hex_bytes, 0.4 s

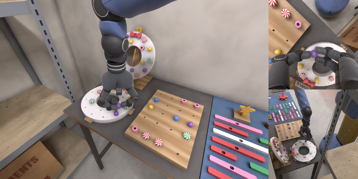R -64 387 372, -3 100 0, -99 -3 -11, 9, tips 0 -16 158, 15 15 160, -15 15 160. Base. Camera 1263, 0 62 78, 100 1 0

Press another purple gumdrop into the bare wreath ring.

653B8C83E7E280D82BFFF8007F1805800800800800800800800800800
